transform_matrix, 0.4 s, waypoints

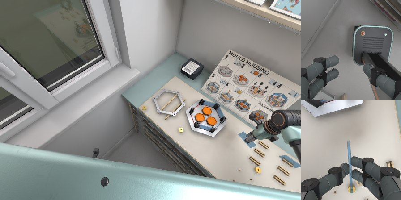R 385 -433 137, 1 -2 -100, 61 -79 2, 0, tips 0 -9 145, 12 7 146, -12 7 146. L 131 239 107, 0 0 -100, 0 -100 0, 38, tips 0 28 146, 12 -27 147, -12 -27 147. Base. Camera 117 9 826, 51 8 -86, 15 -99 0
right matrix: 0.789 0.614 0.011 0.385 0.614 -0.789 -0.016 -0.433 -0.001 0.020 -1.000 0.137; gripper: 0.000; thumb: 0.000 -0.009 0.145; index: 0.012 0.007 0.146; middle: -0.012 0.007 0.146
left matrix: 1.000 0.001 0.000 0.131 0.001 -1.000 0.004 0.239 0.000 -0.004 -1.000 0.107; gripper: 0.038; thumb: 0.000 0.028 0.146; index: 0.012 -0.027 0.147; middle: -0.012 -0.027 0.147
base: 0.000 0.000 0.000

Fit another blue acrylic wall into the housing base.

right matrix: 0.895 0.447 0.015 0.452 0.447 -0.894 -0.023 -0.285 0.003 0.027 -1.000 0.158; gripper: 0.001; thumb: 0.000 0.004 0.138; index: 0.012 -0.002 0.142; middle: -0.012 -0.004 0.141
left matrix: 1.000 0.001 0.000 0.131 0.001 -1.000 0.003 0.240 0.000 -0.003 -1.000 0.107
